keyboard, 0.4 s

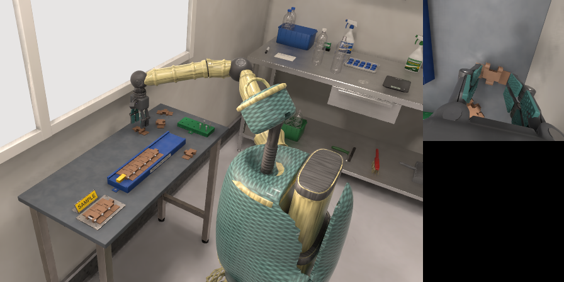R -275 1044 1714, -1 100 -1, -80 -1 60, 56. Base. Camera 1100, 5 55 83, 100 -9 0

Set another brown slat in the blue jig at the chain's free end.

> d4 f25 s1
